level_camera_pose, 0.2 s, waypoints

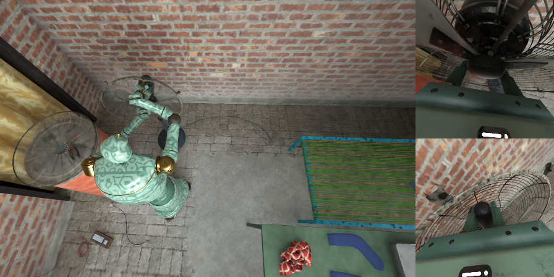R -485 1073 909, 18 44 88, 81 44 -39, 26. L -617 1336 897, -30 62 73, 93 37 6, 72. Base. Camera 2359, -4 91 40, 100 4 0
R379768477518544588581544461026 L346834474470562573593537506072 B500500500

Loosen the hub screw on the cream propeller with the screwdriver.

R379768477518543588581544462000 L346834474468561572591541506066
